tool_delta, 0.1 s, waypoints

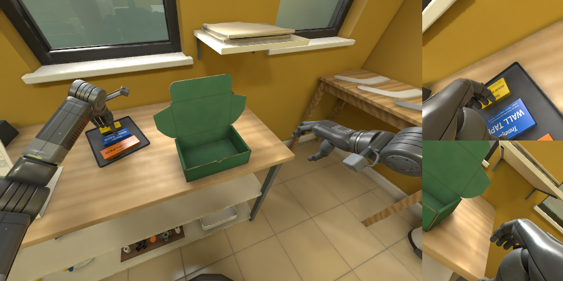R 293 355 343, -14 93 35, -35 -37 86, 66, tips 15 6 124, 21 87 125, 4 88 125, -13 88 122, -28 90 109. L -415 417 507, 0 100 0, 66 0 -75, 62, tips 15 -10 125, 21 -86 126, 4 -89 125, -12 -88 122, -27 -89 109. Base. Head 0 35. Camera 1275, 0 69 72, 100 0 0

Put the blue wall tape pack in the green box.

R501500500500500500501t500501500i500500500r500500500l500499500 L499502506501500499502t499503500i500502499m500504500r500503500l500502500 B500500500 E497500
